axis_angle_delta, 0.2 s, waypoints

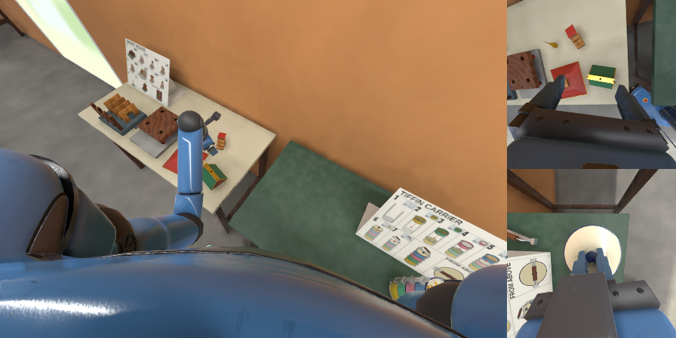R 28 -758 192, -8 -36 -93, -98 21 0, 20. L 546 301 294, 35 7 -93, -63 -72 -29, 94. Base. Camera 94 13 965, 48 10 -87, 20 -98 0

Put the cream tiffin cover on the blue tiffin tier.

right position: 2.2 0.5 5.3; rotation: 0.00 0.00 1.00 1.5; gripper: 0.0
left position: 0.0 0.0 0.0
base: 0.0 0.0 0.0
